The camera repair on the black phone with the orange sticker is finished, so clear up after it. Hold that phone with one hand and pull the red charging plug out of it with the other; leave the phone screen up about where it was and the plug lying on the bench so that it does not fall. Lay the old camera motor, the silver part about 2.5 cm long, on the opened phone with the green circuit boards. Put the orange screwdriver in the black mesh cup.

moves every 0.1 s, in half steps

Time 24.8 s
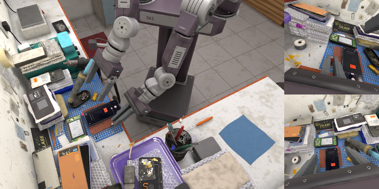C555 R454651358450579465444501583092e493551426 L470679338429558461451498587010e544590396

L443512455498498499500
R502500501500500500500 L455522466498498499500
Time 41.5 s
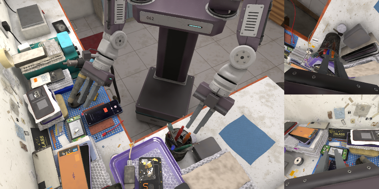C555 R445657347454564439420500560020e485559421 L542651320458579455578506438019e579555396

L520450527
L528454536
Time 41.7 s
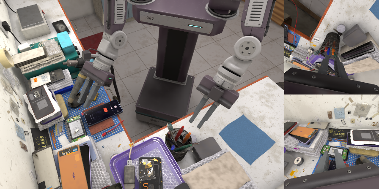C555 R445657347454564439420500560020e485559421 L544645323458579455578506438019e580550400

L536456547
L534462546
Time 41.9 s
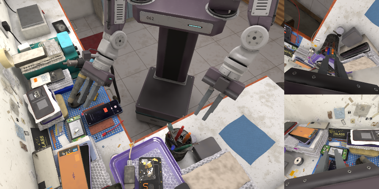C555 R445657347454564439420500560020e484559421 L548641328458579455578506438019e582545405

L527470538
L516482525
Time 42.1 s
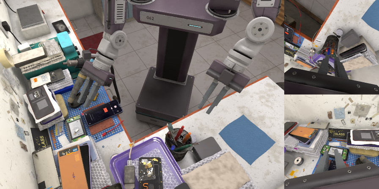C555 R445657347454564439420500560020e484559421 L551638331458579455578506438019e584542408

L507494513
hold
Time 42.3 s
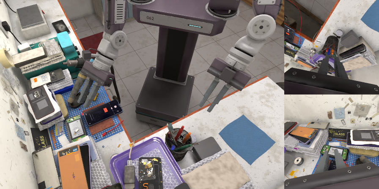C555 R445657347454564439420500560020e484559421 L551638332458579455578506438019e584541410

hold
hold
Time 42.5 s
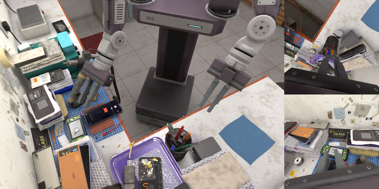C555 R445657347454564439420500560020e484559421 L551638332458579455578506438019e584541410

L501498503
hold
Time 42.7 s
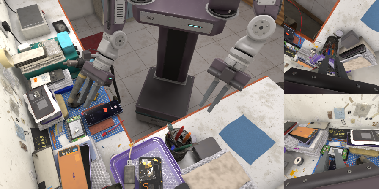C555 R445657347454564439420500560020e484559421 L551638332458579455578506438019e584541410

hold
hold
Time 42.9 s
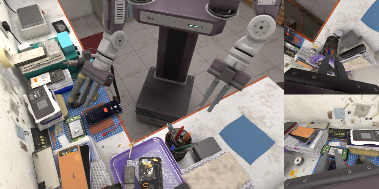C555 R445657347454564439420500560020e484559421 L551638332458579455578506438019e584541410

hold
hold
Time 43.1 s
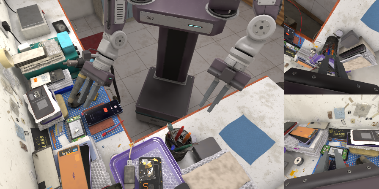C555 R445657347454564439420500560020e484559421 L551638332458579456578506438019e584541410

done
